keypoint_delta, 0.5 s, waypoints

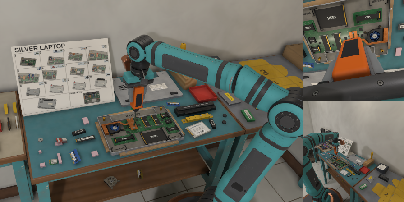R 26 805 1042, 1 100 0, -90 0 -45, 42. Camera 994, 7 62 79, 99 -11 0

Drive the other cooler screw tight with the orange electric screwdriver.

R478493552485500493516500509
